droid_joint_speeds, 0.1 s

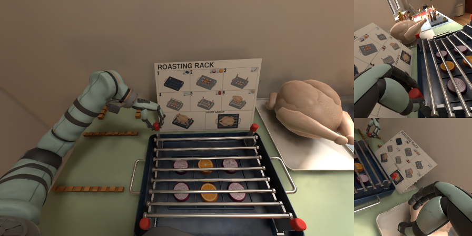R joints 13 86 20 107 139 -87 10, 445 -367 251, -5 19 -98, 77 64 9, 36, tips 12 15 104, 18 64 105, 3 64 105. L joints 39 53 -8 112 123 -103 32, 454 198 148, -30 -24 -92, -63 78 0, 14, tips 13 -26 104, 18 -52 105, 3 -53 105. Torso joints 179. Base. Head 16 37. Camera 184 23 533, 63 22 -75, 27 -96 -6

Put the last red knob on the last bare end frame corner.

[0.00, 0.00, 0.00, 0.00, 0.00, 0.00, 0.00, 0.56, 0.000, 0.000, 0.000, 0.000, 0.000, 0.000, 0.000, 0.000, 0.000, -0.08, -0.03, 0.07, 0.07, -0.08, 0.04, -0.06, 1.00, 0.000, 0.000, 0.000, 0.000, 0.000, 0.000, 0.000, 0.000, 0.000, 0.000, 0.000, 0.000, 0.00, 0.00, 0.00]
